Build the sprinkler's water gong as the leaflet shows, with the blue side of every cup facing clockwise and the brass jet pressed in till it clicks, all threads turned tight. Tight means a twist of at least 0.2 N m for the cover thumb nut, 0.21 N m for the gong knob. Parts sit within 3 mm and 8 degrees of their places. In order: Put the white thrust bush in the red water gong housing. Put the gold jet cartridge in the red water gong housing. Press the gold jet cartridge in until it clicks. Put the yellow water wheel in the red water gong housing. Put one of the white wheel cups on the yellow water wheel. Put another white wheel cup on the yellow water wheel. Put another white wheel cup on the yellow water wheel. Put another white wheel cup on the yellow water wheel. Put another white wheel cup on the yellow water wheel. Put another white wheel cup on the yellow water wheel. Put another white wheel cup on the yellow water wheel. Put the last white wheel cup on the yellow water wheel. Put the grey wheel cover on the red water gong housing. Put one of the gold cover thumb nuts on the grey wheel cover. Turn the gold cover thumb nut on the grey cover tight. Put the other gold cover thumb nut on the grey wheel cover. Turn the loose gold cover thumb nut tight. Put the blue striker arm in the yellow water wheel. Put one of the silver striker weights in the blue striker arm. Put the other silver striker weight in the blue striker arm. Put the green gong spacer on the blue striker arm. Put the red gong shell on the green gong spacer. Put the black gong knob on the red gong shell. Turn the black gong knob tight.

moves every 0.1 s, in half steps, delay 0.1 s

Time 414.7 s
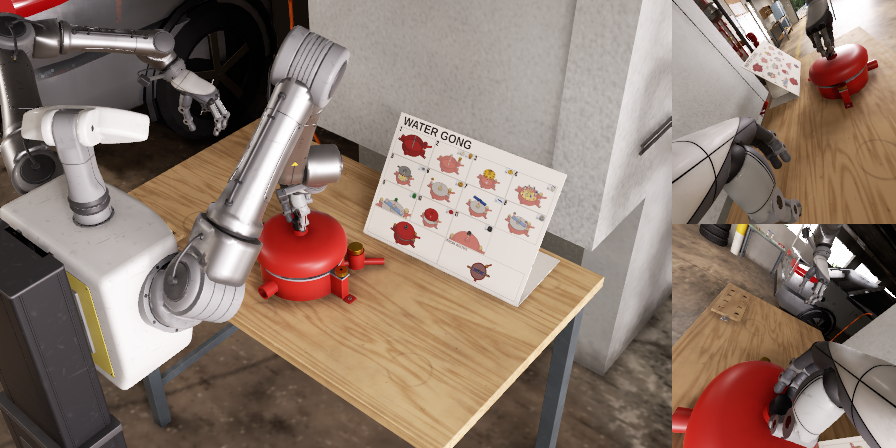C538 R472778607500600499449501586027t515527634i526570635m506570635r489547560e494654539 L412772695500600500402500521049t513482634i525416635m507417635r489457571e323691653

R514496499502420500500t499495500r500497507e658684444
R510496499502420502500r500497507e593656486
R500496498500410504500t500500501r500499506e543624528
R494498499498400502500t500501500i499501500r500500504
R496498500498398502500e487574577
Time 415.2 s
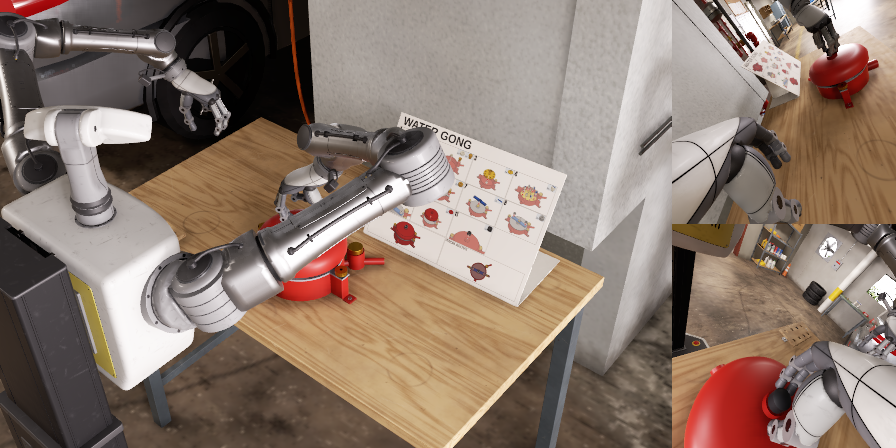C538 R475778607501600501403501525039t514522634i526577635m506578635r489543568e529693529 L412772694500600500402500521049t513482634i525416635m507417635r489457571e323691653

R496500500498398502500
R496500498498396502500r500500501e458540588
R494500497498396500500
R492496499498396498500e443510579
R494498499498396498500e440496572
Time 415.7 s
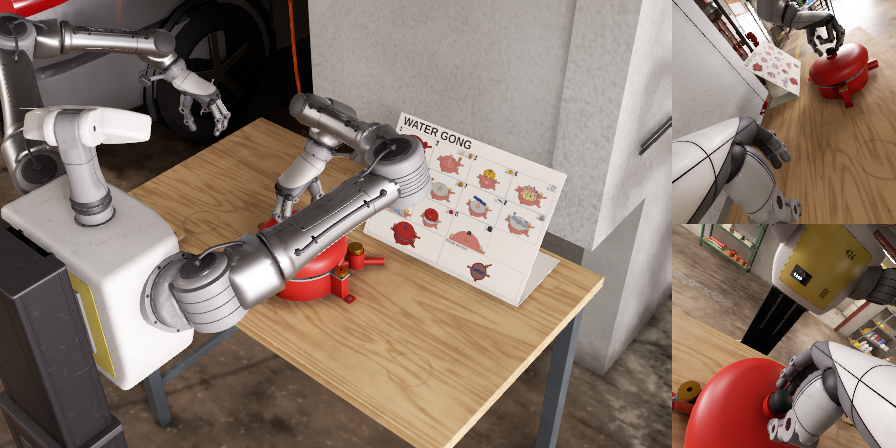C538 R475778607499600501424500435038t514523634i525578635m506578635r489543571e522707548 L412772695500600500402500521049t513482634i525416635m507417635r489457571e323691653

R494498497498396498500e447494557
R493500493498406498500e452482545
R495500492498442498500e464476527
hold
hold
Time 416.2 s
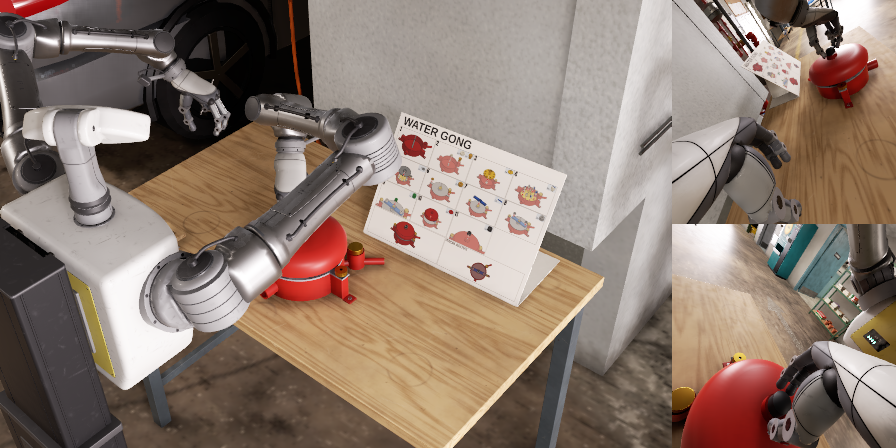C538 R474778607500600500497500400038t514523634i525578635m506578635r489543571e510703560 L412772695500600500402500521049t513482634i525416635m507417635r489457571e323691653

R500498498500500500500
hold
Rt500501500i500499500m500498500
Rt501504500i500496500m500495500
hold
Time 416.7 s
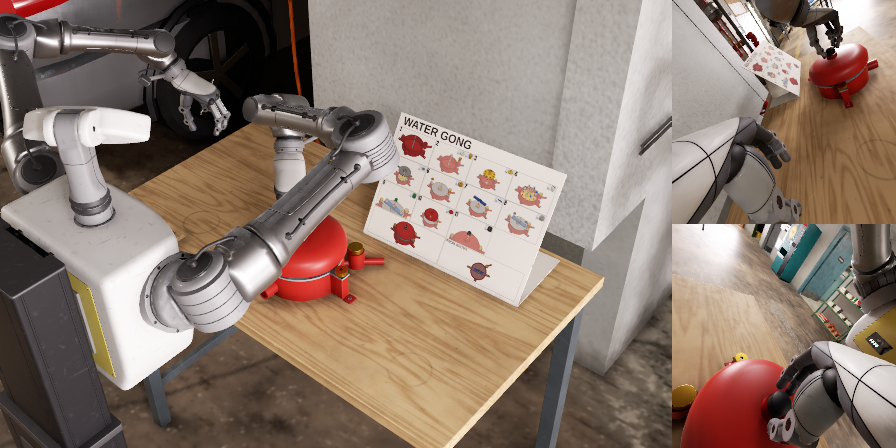C538 R474778607500600500498500400038t514523634i525578635m506578635r489543571e509702561 L412772695500600500402500521049t513482634i525416635m507417635r489457571e323691653

Rt501504500i500496500m500495500
Rt500503500i500496500m500495500
Rt500503500i500496500m500495500
Rt500503500i500496500m500498500
Rt500503500i501500500m500500499
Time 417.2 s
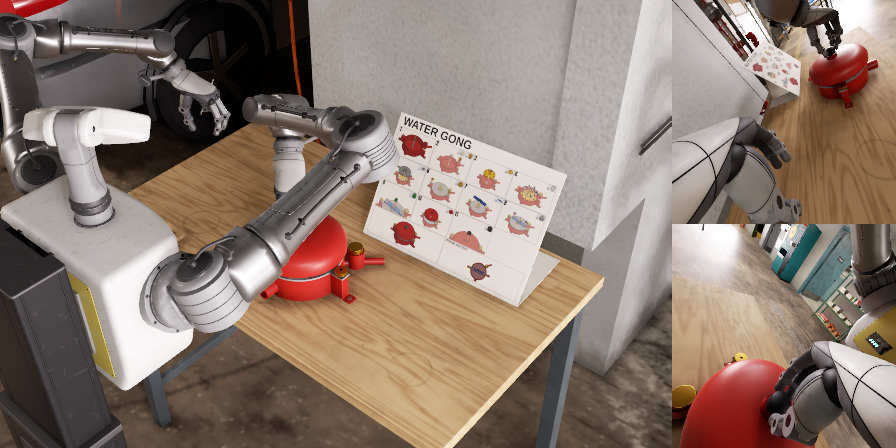C538 R474778607500600500498500400025t515529634i525571635m506570636r489543571e509702561 L412772695500600500402500521049t513482634i525416635m507417635r489457571e323692653

Ri500498500m500497499
Rt501512497i499494498m500492497r500500497
Rt502519494i498489497m500488496
Rt502521493r500500497
R500498496500510500500t502521494i499489497m500488496r500500497
R502498498502550500500t502520494r500500497
R504498500502590500500t502521494r500500497e528500473
R504498498500608500500t502521493i498489497m499488495r500501497
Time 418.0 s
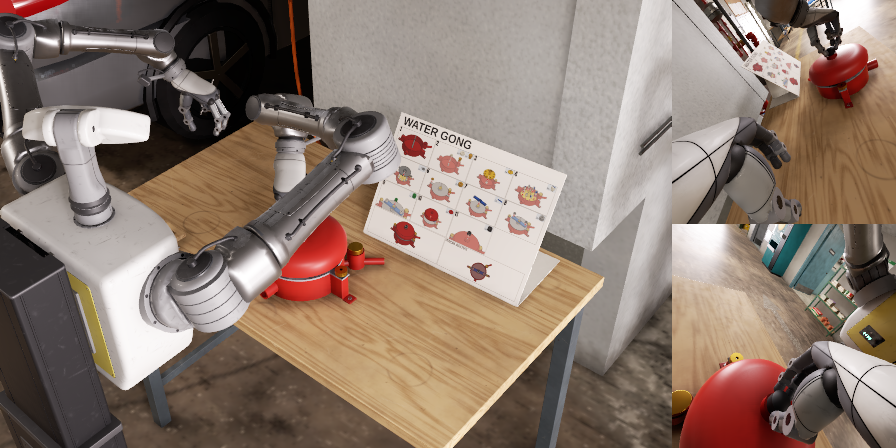C538 R473778607500600500482500402021t515532634i526569635m507568635r489543566e511703559 L412772695500600500402500521049t513482634i525416635m507417635r489457571e323691653

R504498498500610502500t502520493r500501497e545490444
R504498496500610502500t502520493r500501497
R504498496502610502500t502520493e543472426
R503498494502610502500t502520493r500501498e545476416
R503498494502610500500t502520494
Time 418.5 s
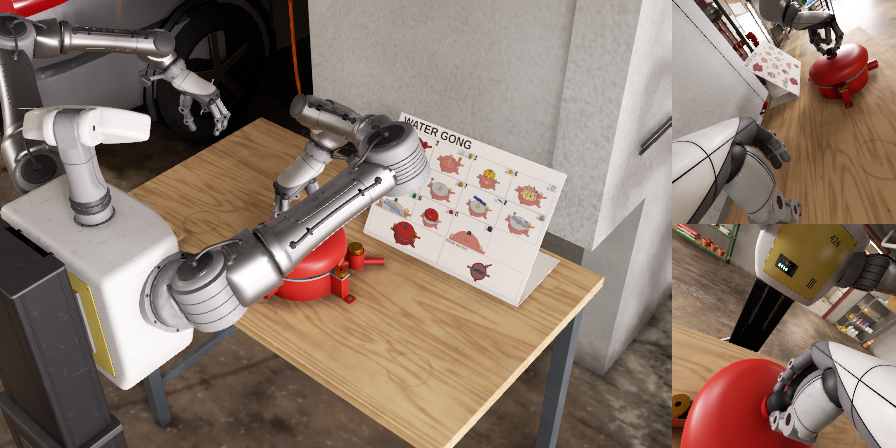C538 R474778607501600500407500464020t516532634i526569635m507568635r489545562e522698543 L412772695500600500402500521049t513482634i525416635m507417635r489457571e323691653

R503498494500610500500t502521494r499502499
R501498494502608502500t502520494e483408447
R497498494502600502500t502520494
R493500493502590502500t502520494
R491500493500590500500t502521493m500489496
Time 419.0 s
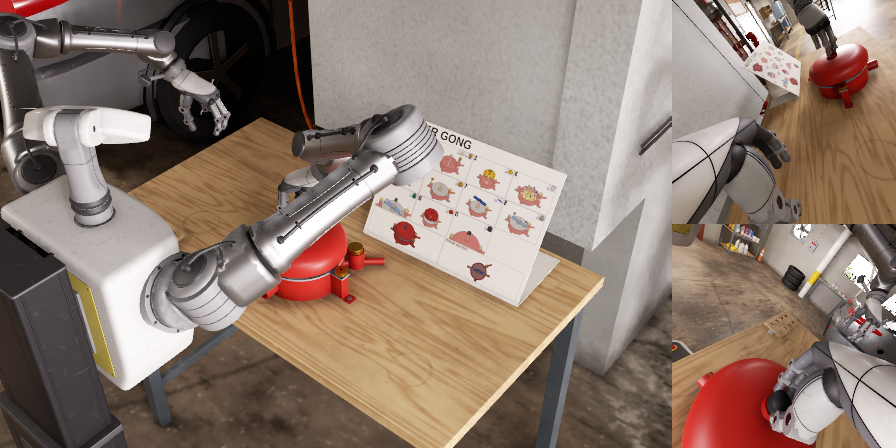C538 R474778607500600499419500559021t515531634i526569635m507568635r489547560e521677528 L412771694500600500402500521049t513482634i525416635m507417635r489457571e323691653

R493498495500598500500t502522493i498491497m500491497e247362613
R497496494502582496500t502522493m500490496
R499496494501542494500t502523493
Rt502522493
Rt502522493
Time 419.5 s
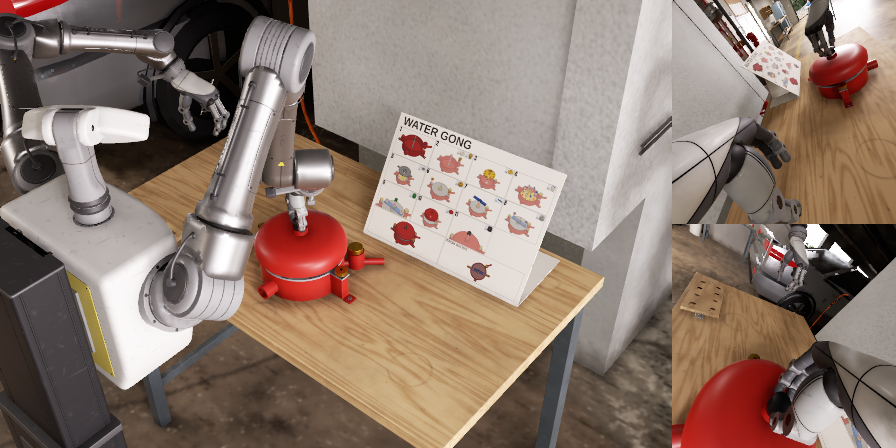C538 R474778607500600500477500597021t515530634i525568635m507567635r488547560e475649547 L412772695500600500402500521049t513482634i525416635m507417635r489457571e323691653

Rt502521493i499490497
R496496496500498500500t501510498i499494499m499494498
R498496496500494500500t500499500i500499500m500499500
R498496496500484500500i499500500m501500500
R498498496500472500500t500499500i500501500m501501500
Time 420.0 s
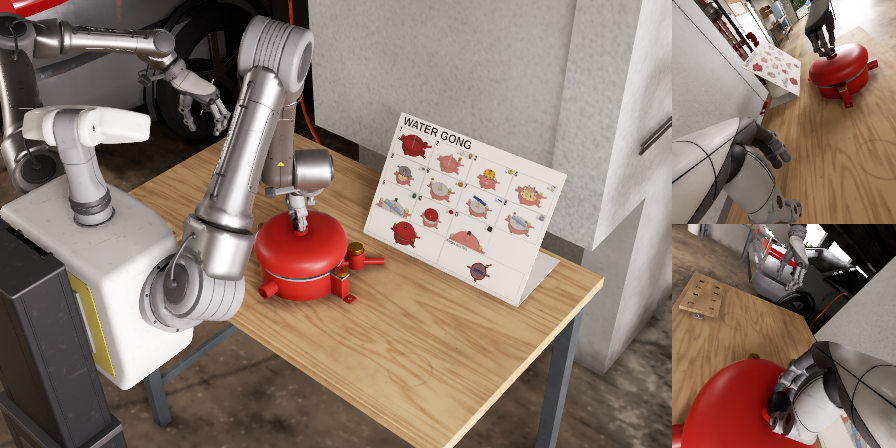C538 R474778607500600500476500597022t515530634i525569636m506568636r488547560e475649546 L412772695500600500402500521049t513482634i525416635m507417635r489457571e323691653

R497498494500454500500
R497500494500436500500t500500499i500501499m500501499
R499500494500424502500t499496500i500505500m499504499e717636408
R508498497502422500500t499494500i500507500m499509499r500498505
R514494499502422502500t499494500i500506500r500499505e642680451
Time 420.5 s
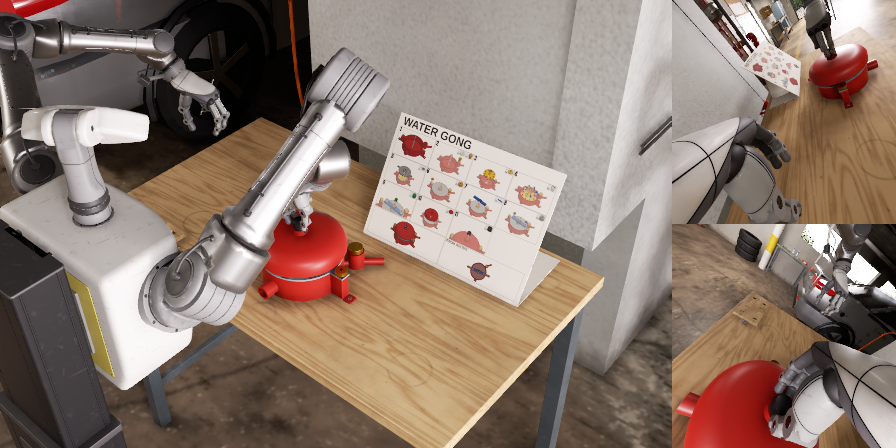C538 R472778606500600499433501575029t515526634i525572635m507571635r488547560e509664532 L412772694500600500402500521049t513482634i525416635m507417635r489457571e323691653

R508496499500418502500t500498500m500504500r500499506e582654497
R498498498500408502500t500501500r501499505e535620535
R494500499500400502500r501499505
R494498501498396502500r500499504e481570582
R496498500498396502500r500499502
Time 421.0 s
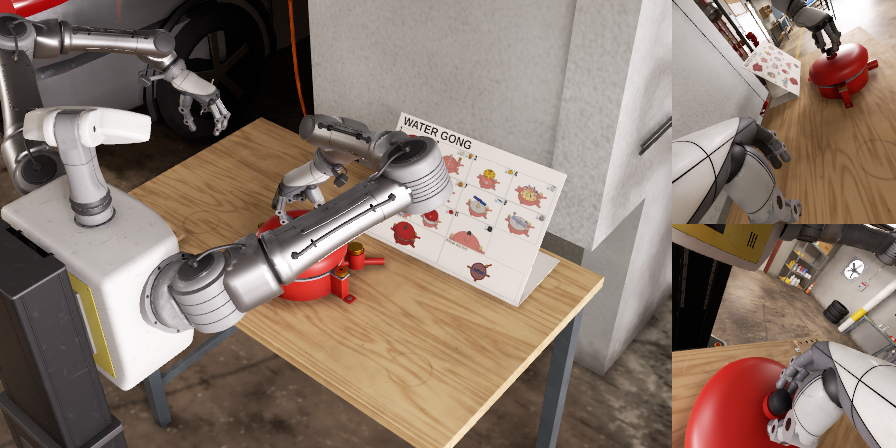C538 R475778607501600501400501502039t514523634i525578635m507579635r489544569e529699532 L412772695500600500402500521049t513482634i525416635m507417635r489457571e323692653

R496498500498396500500r500499501e454534591
R494500499498396500500
R492498499498396498500e441506580
R494498497498396498500e442498570
R493498495498396498500e447492557
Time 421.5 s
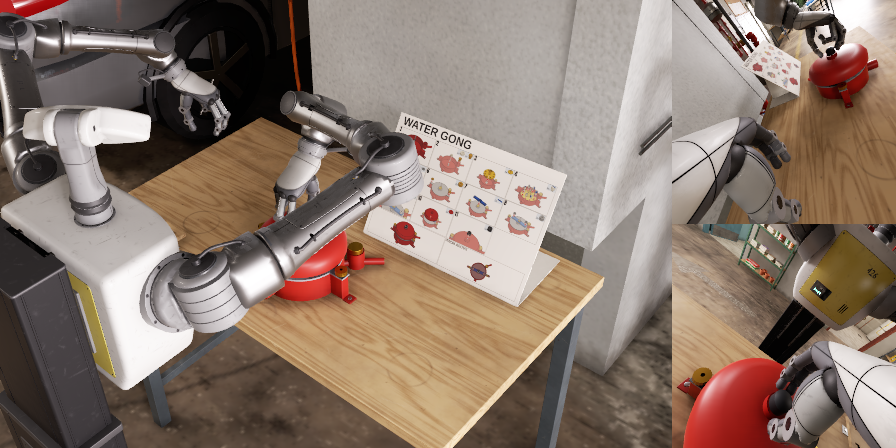C538 R474778607500600501442500419039t514523634i525578635m507579635r489543571e518707553 L412772695500600500402500521049t513482634i525416635m507417635r489457571e323691653

R493500495498412498500e452476543
R495498494500452498500
R496498496500484500500
hold
hold
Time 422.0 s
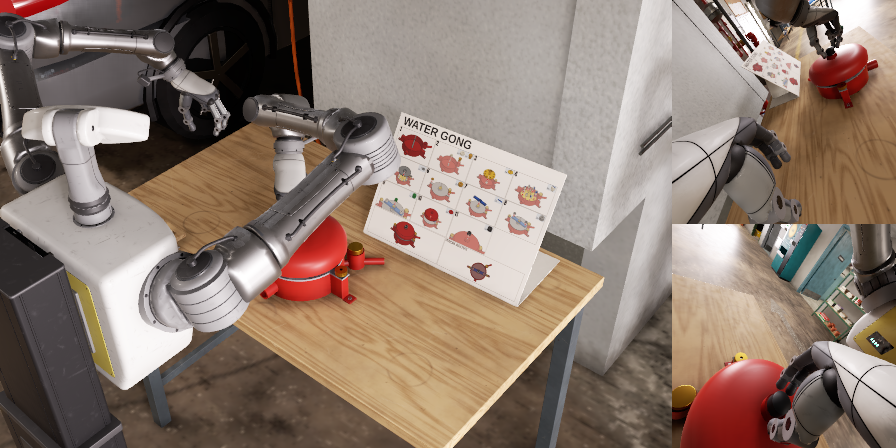C538 R474778607500600500498500400039t514523634i525578635m507579635r489543571e510703560 L412772695500600500402500521049t513482634i525416635m507417635r489457571e323691653

R500498496
hold
hold
hold
R502498496t500501500
Rt501504500i500496500m500496500
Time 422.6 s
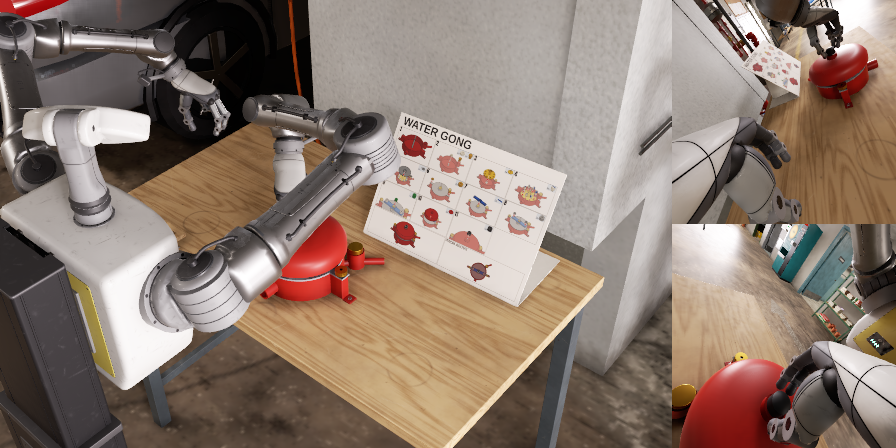C538 R474778607500600500498500400039t514523634i525578635m507579635r489543571e510703561 L412772695500600500402500521049t513482634i525416635m507417635r489457571e323691653

Rt501505500
Ri500496500m500496500
Rt501504500i500496500m500496500
Rt501504500i500496500m500496500
Rt500501500i500496500m500496500
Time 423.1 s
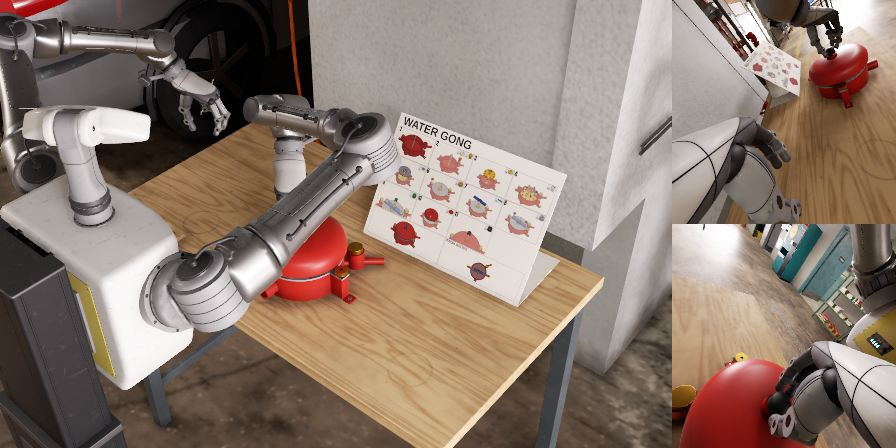C538 R474778607500600500498500400028t515528634i525572635m507573635r489543571e510703560 L412772695500600500402500521049t513482634i525416635m507417635r489457571e323691653

Rt500498500i500496500m500496500
Rt500501500i501500500m501500500
Rt501509498i500498499m500498499r500500499
Rt502518496i499493498m500494497r500500497
Rt502523493i498489497m499489496r500500497
R500498496500504500500t502522493r500500497
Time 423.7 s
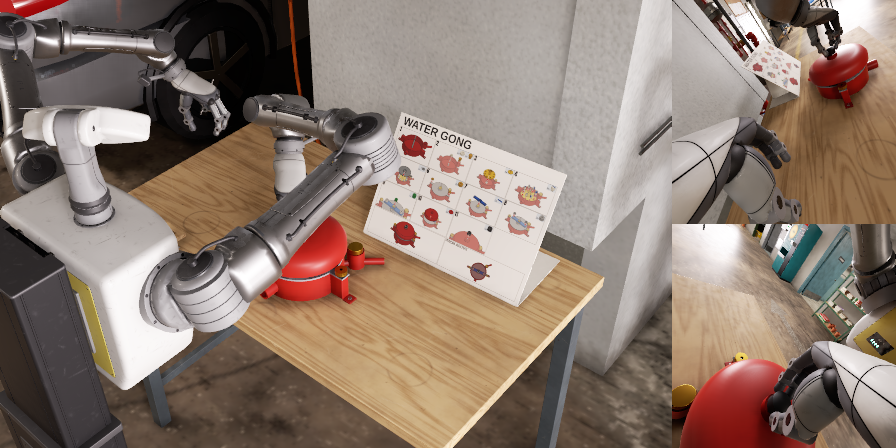C538 R474778607500600500498500400022t515531634i526569635m507570635r489543569e510703561 L412772695500600500402500521049t513482634i525416635m507417635r489457571e323691653

R502498498500538500500t502522493i498489497m499489496r500500497e505498493
R502498500500580500500t502522493r500500497
R502498498500604500500t501521493r500500497e535494461
R504498498502610500500t501521493i498488496r500501497
R504498496502610500500t501521493r500501497e546484436
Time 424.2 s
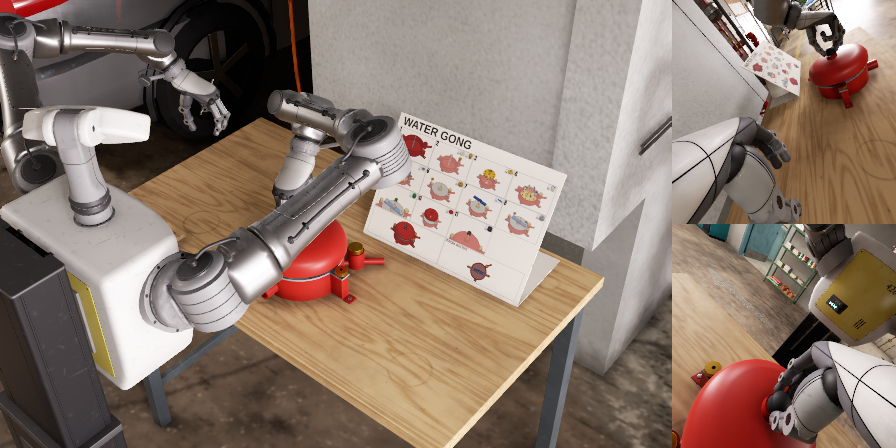C538 R474778607500600500442500419021t515532634i526569635m506570635r489543564e515702556 L412772695500600500402500521049t513482634i525416635m507417635r489457571e323691653

R504498496500610502500t501521494r500501497
R504498496500610502500t501521494r500501498e541470422
R504498496502610500500t501521493r500501499e539472416
R501498494502610500500t501521493r500502499
R501498494502610502500t500520493e496422436
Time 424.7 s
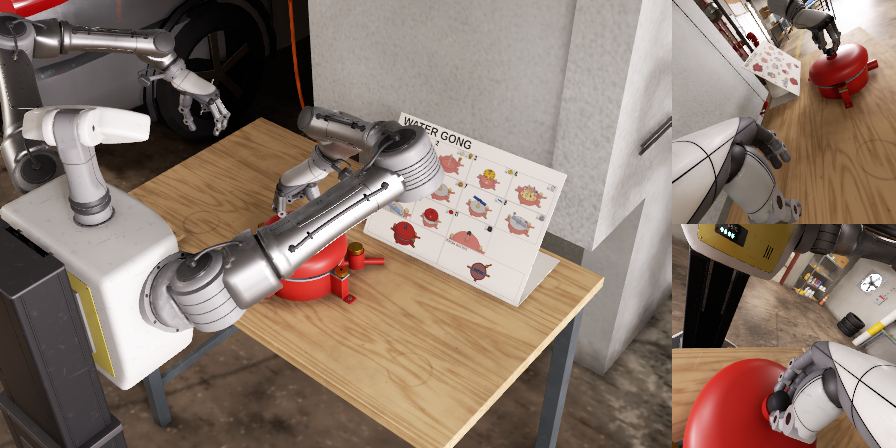C538 R474778607501600499400501508021t516532634i526570635m506570635r489545561e526695536 L412772695500600500402500521049t513482634i525416635m507417635r489457571e323691653

R499500494502602502500t500520493
R495500494502594500500t500520493
R493500495500592500500t500520493
R493498495500596500500t500522493e257348608
R500496496502590498500t500523493i499491497m501491497
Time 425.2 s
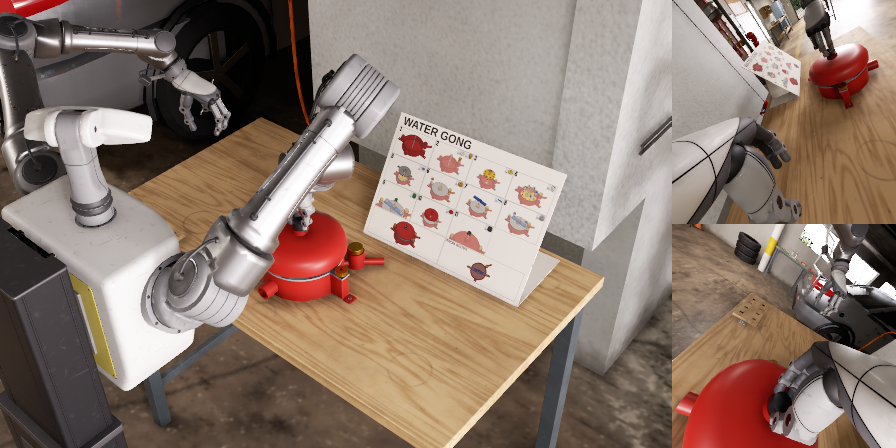C538 R473778607498600499447500585021t515530634i525568635m506568634r489547560e505661534 L412772695500600500402500521049t513482634i525416635m507417635r489457571e323692653

R502494496501554494500t500523493
R503496494502518496500t500523493
Rt500523493
R502496496t499522493m499490496
R500496498500498498500t499514496i499493498m499493497
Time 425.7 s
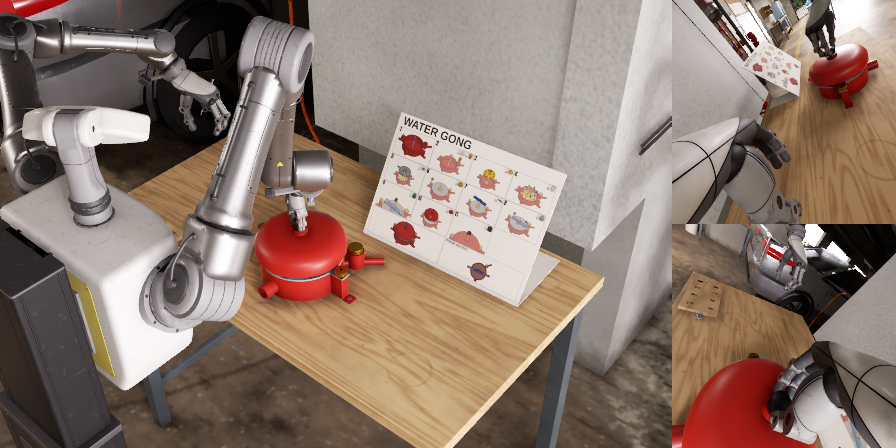C538 R474778606499600500478500597021t516532634i526569635m507570635r489547560e475649546 L412772694500600500402500521049t513482634i525416635m507417635r489457571e323691653

R500496498500494498500t500503499i500498499m500498499
R500496498500488500500t500499500i499500500m501500500
R500498496500478502500i499500500m501500500
R500498496500462502500t500500499i500501500m500501500
R497498494500442502500t500500499m500501500
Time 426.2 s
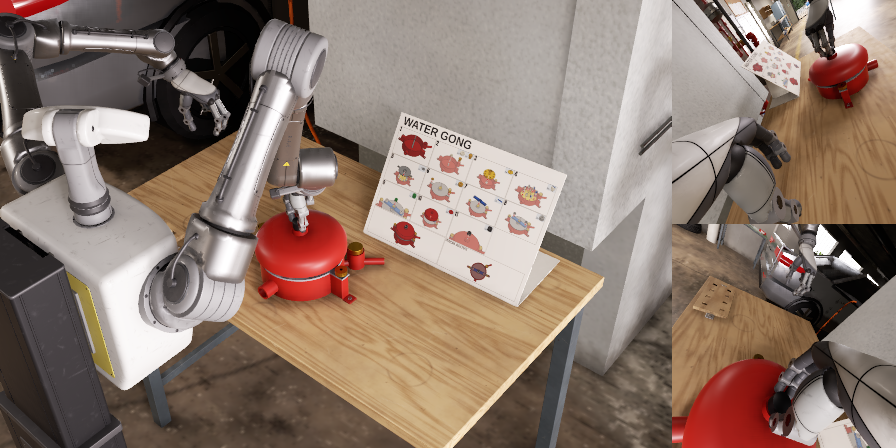C538 R474778607500600500465500594025t515529634i526570635m507571635r489547560e480650544 L412772695500600500402500521049t513482634i525416635m507417635r489457571e323691653

R499500494500430500500t500497500i500504500m500504500
R506500497502426500500t499494500i500507500m500507500r500498504e705664413
R512498499502426500500t499494500m500505500r500499505e663684439
R510496497500424502500t499497500r500499506e602662477
R502496498500414502500r500499506e552630517
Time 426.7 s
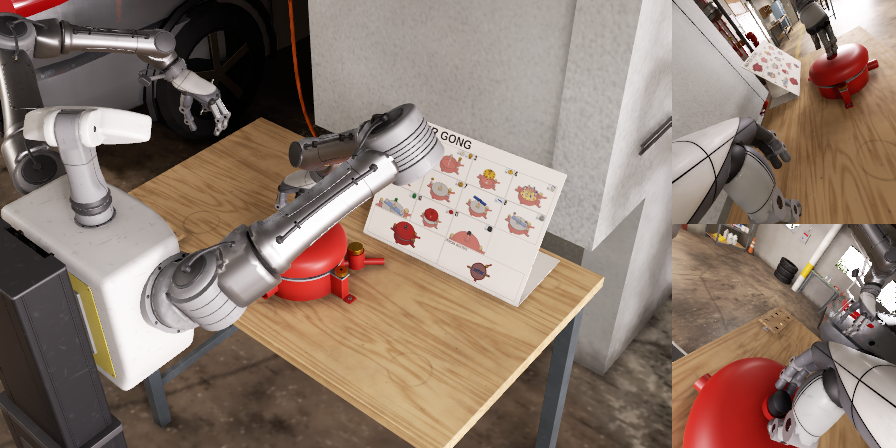C538 R475778607502600500415501552038t514523634i526577635m507578635r489545564e523679527 L413772694500600500402500521049t513482634i525416635m507417635r489457571e323691653

R496496498500402502500r500499505e517604553
R494498501498398502500r500499504e491578575
R496500500498396502500r500499502
R496500498498396502500e460540588
R496500498498396500500
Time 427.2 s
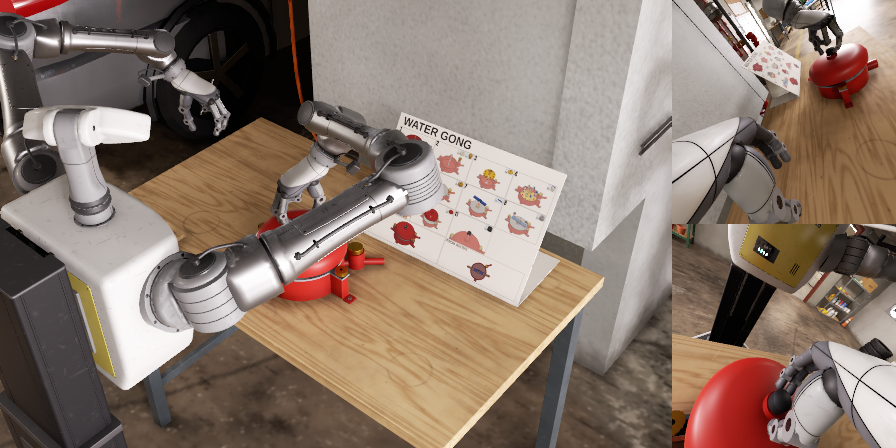C538 R475778607500600501407501464038t514523634i526578635m507578635r489544571e527704539 L412772695500600500402500521049t513482634i525416635m507417635r489457571e323691653

R494496499498396498500e445518583
R494498499498396498500e442502574
R494498497498396498500e445498563
R493498493498398498500e446480551
R493498493500430500500e461476534
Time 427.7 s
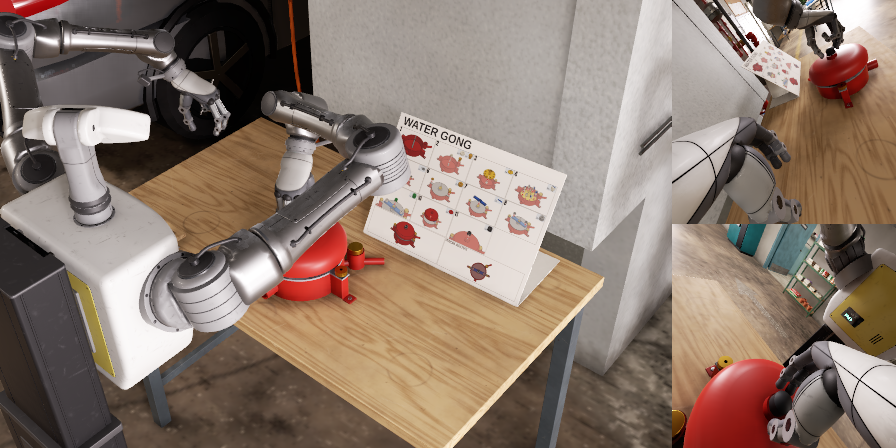C538 R474778607500600500476500403038t514523634i526578635m507578635r489543571e515707557 L412772695500600500402500521049t513482634i525416635m507417635r489457571e323691653

R495498494500472498500e479486516
hold
hold
R500498498500500500500
hold
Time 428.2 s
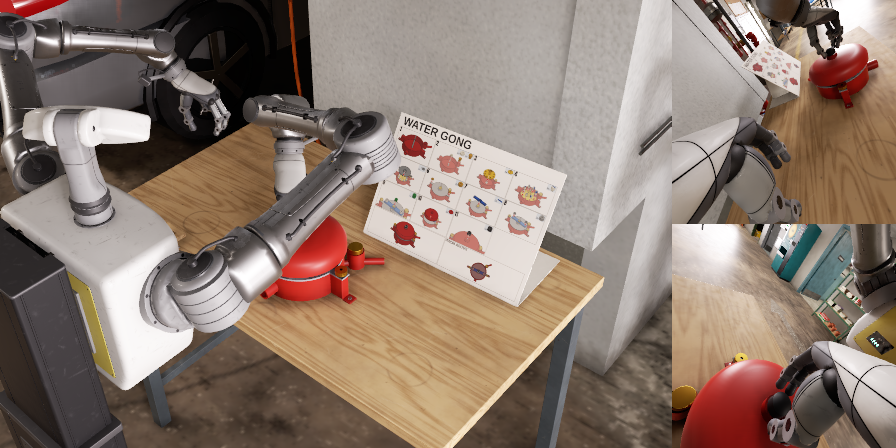C538 R474778607500600500497500400038t514523634i526578635m507578635r489543571e510703560 L412772695500600500402500521049t513482634i525416635m507417635r489457571e323691653

Rt500502500i500498500m500497500
Rt501504500i500496500m500495500
Rm500495500
Rt500503500i500496500m500495500
Rt500503500i500496500m500495500
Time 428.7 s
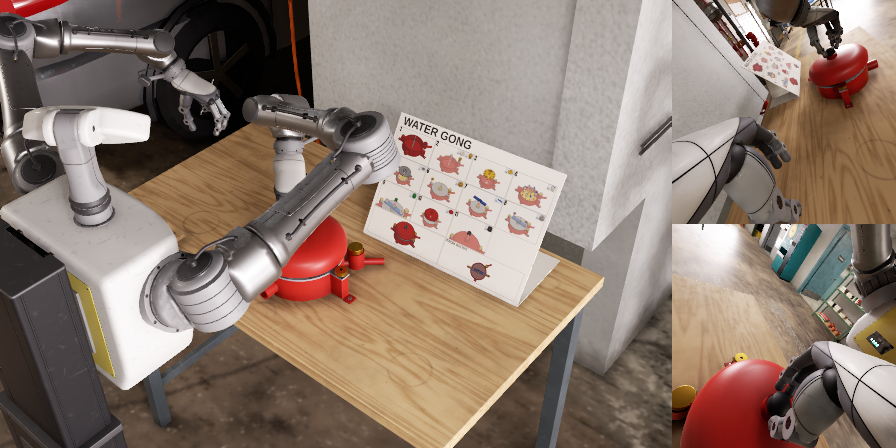C538 R474778607500600500498500400030t515526634i526574635m507573635r489543571e510703561 L412772695500600500402500521049t513482634i525416635m507417635r489457571e323691653

Rt500503500i500496500m500495500
Rt500503500i500496500m500500499
Rt500500501i500496500m499501499
Rt500502500i499499500m499497499
Rt501511497i499496498m499492498r500500498
Rt501516495i498493497m500490497r500500497
Rt501514496r500500497
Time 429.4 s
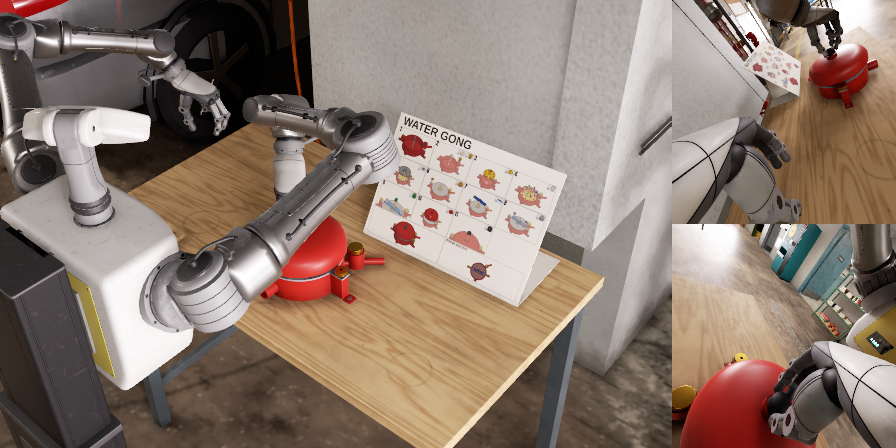C538 R474778607500600500498500400024t515529634i526570635m506569635r489543571e510703561 L412772695500600500402500521049t513482634i525416635m507417635r489457571e323691653

R500498498500516500500t501515496i499492498m500491497r500500497
R502498500500558500500t501515496r500500497e515504487
R502498500500594500500t501515496i499491498r500500497
R504498498500608502500t501517495i498490497m499489496r500501497e540494454
R504498498502610502500t501519494i498489497m499488495r500501497
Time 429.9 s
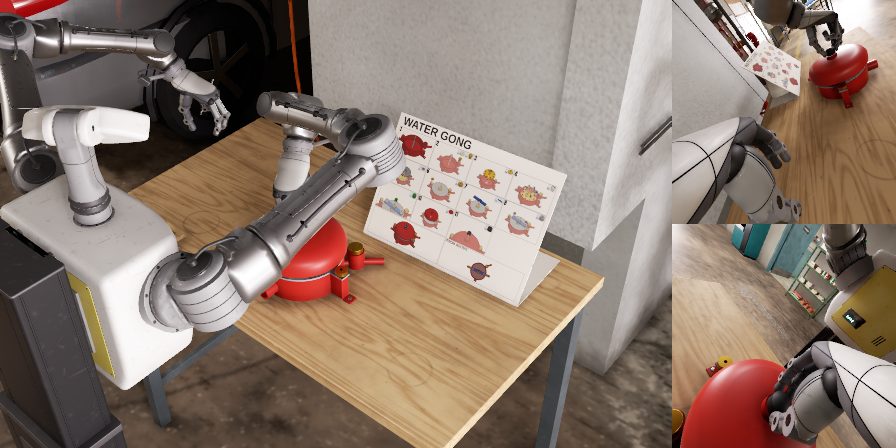C538 R474778607501600500460500408022t515531634i526569635m507569635r489543566e514703557 L412772695500600500402500521049t513482634i525416635m507417635r489457571e323691653

R504498498502610500500t501520494i498489497m500487495r500501497e548482429
R504498496502612502500t501520494i498488497r500501497e543472424
R504498496502610502500t501519494
R505498493502610502500t501520494r500501499
R503498494502610502500t501520494r500501499
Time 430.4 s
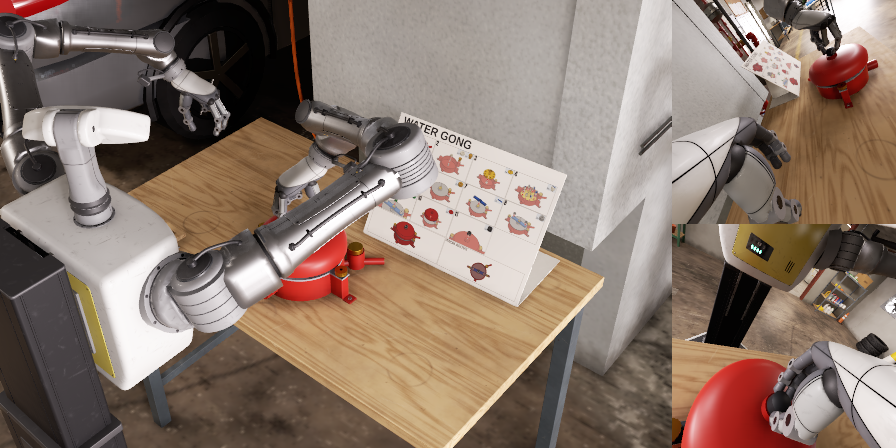C538 R474778607501600500401501487021t515531634i526569635m507569635r489545561e525695538 L412772695500600500402500521049t513482634i525416635m507417635r489457571e323692653

R501500494502606500500t500519494i498488496
R499500494502598500500t500519494
R495500492500592502500t500519494
R493500493500594502500t500520494
R495498494500598498500t501521493i498491497e243372615
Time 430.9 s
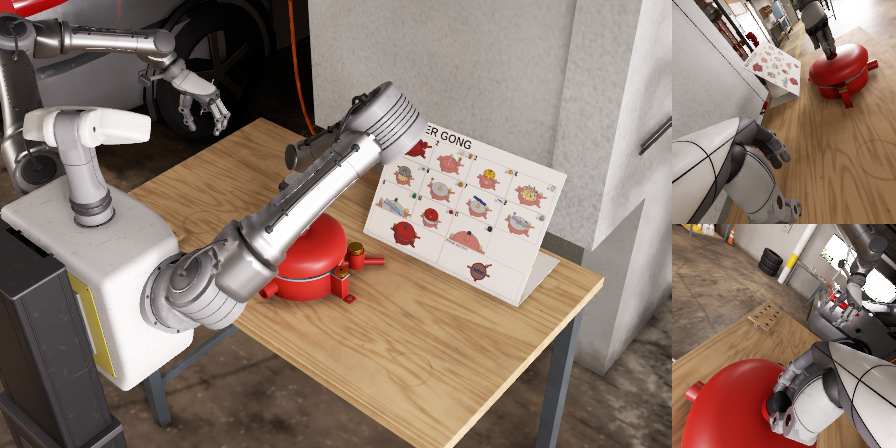C538 R474778607499600499432500574021t515530634i526568635m507568635r489546560e512666531 L412771694500600500402500521049t513482634i525416635m507417635r489457571e323692653

R501496494501574494500t502522493m499490496
R501496494502532496500t502522493
Rt502522493i499491497
R503496494500500498500t502522493m500489495
R499496494t502520494i498489497
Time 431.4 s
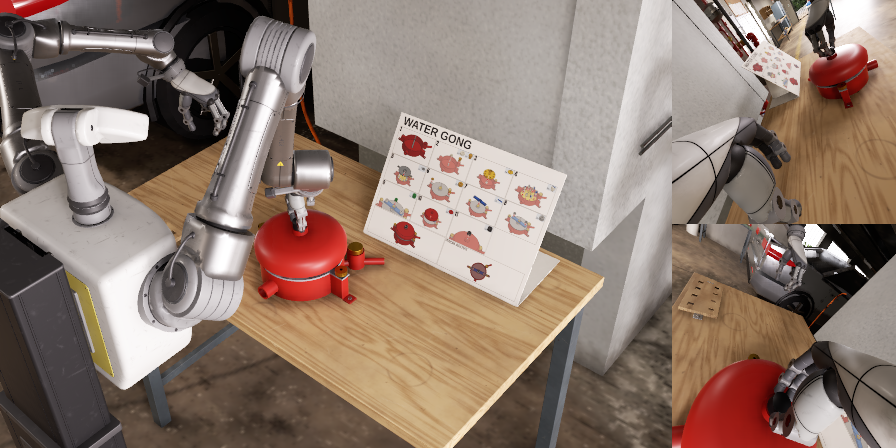C538 R474778607499600500477499597021t515530634i526568635m506568635r489546560e476649546 L412772695500600500402500521049t513482634i525416635m507417635r489457571e323691653

Rt501518495i498489497m500489496
R500496496500498500500t500508498i499495499m500495498
R499496494500492500500t500501500i500501500m499500500
R499498494500482500500t500500499i500501500m500501500
R500498496500470500500i500501500
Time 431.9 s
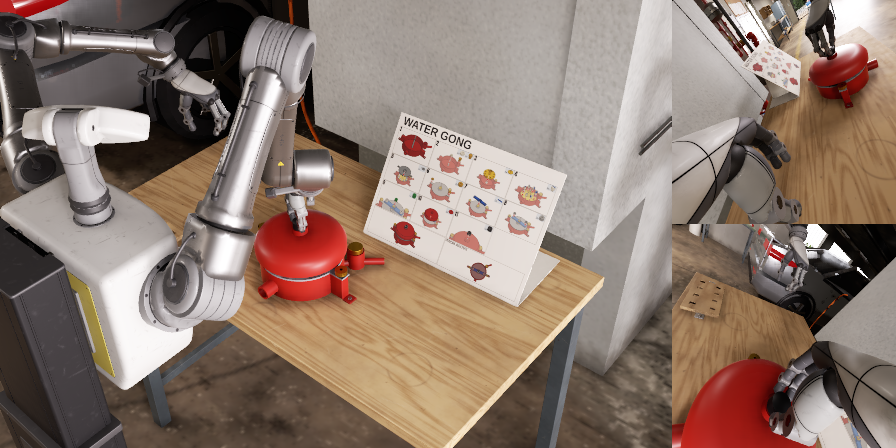C538 R474778607500600500475500597023t515530634i526570635m506569636r489546560e476649546 L412772695500600500402500521049t513482634i525416635m507417635r489457571e323691653

R498498496500452500500t500499500i500501500m500500499
R497500494500436502500t500499500i500502499m500501499
R501500494500426502500t499495500i500505500m500506499r500499502e713642408
R510498497502424500500t499494500i500506500m500509500r500499506
R512496499502426500500t499494500m500507500r500499507e633676456
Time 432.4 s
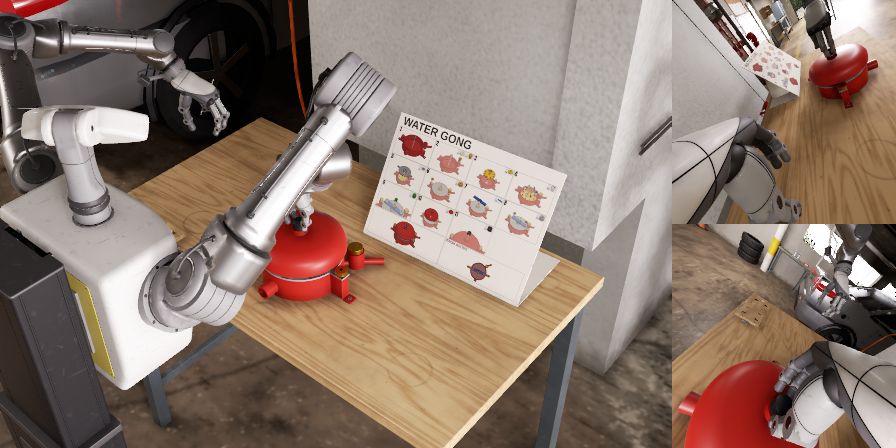C538 R472778606500600499432501573030t515526634i526573635m506572635r489546560e511665531 L412772694500600500402500521049t513482634i525416635m507417635r489457571e323691653

R508496499500422502500t500499500m500502500r500499506e572644500
R498498500498410502500r500499505e530614540
R494498499498400502500r500499504
R494498499498396502500e481568580
R496500500498396502500e464546590
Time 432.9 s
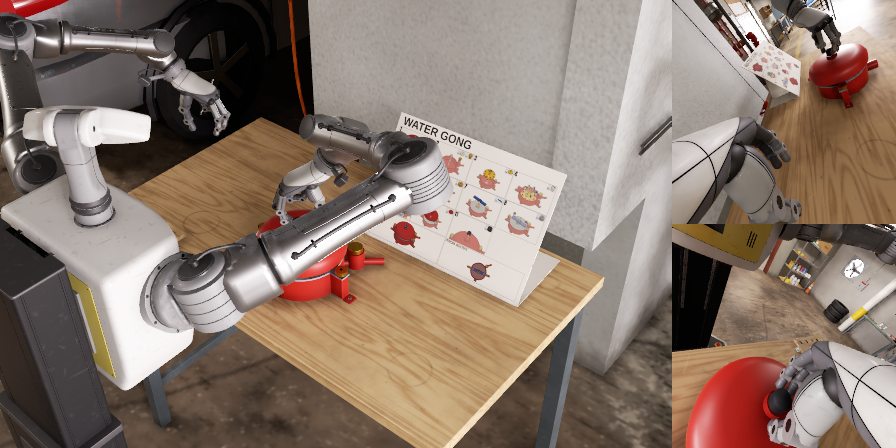C538 R475778607501600500400501503039t514523633i526578635m506578635r489544570e529700532 L412772695500600500402500521049t513482634i525416635m507417635r489457571e323691653

R494500501498396502500
R494498499498396500500e449524583
R494498499498396498500e443508578
R494498497498396498500e444500567
R493498495500396500500e449490555
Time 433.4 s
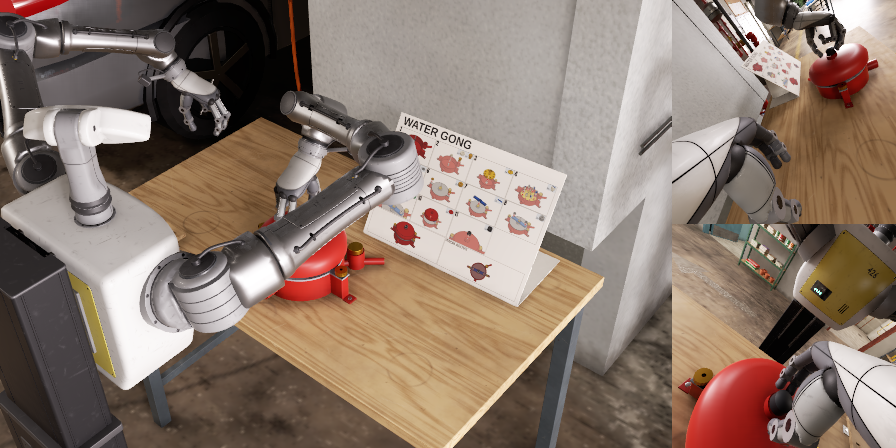C538 R475778607500600501441500419039t514523633i526578635m506578635r489544571e519707553 L412772695500600500402500521049t513482634i525416635m507417635r489457571e323691653

R493498495500412500500e452472543
R493498495498450498500
hold
hold
hold
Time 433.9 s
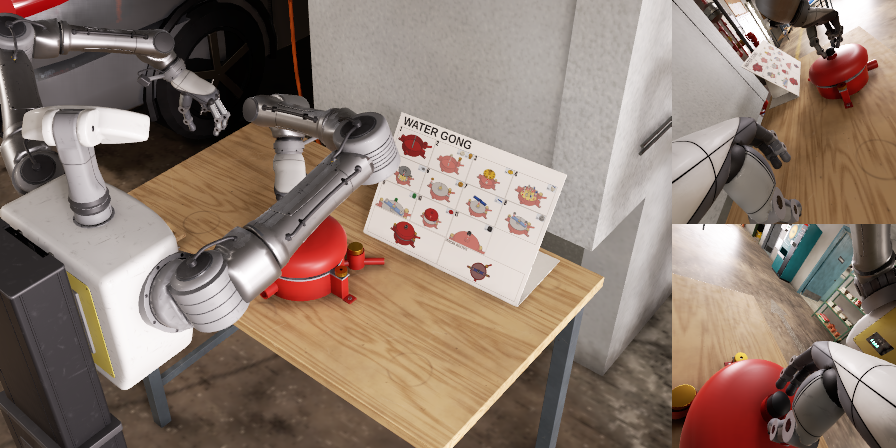C538 R474778607500600500498500400039t514523633i526578635m506578635r489544571e510703561 L412772695500600500402500521049t513482634i525416635m507417635r489457571e323691653

hold
hold
Rt500503500i500496500m501496500
hold
Rt500503500i500496500m500495500
Rt500503500i500496500m500495500
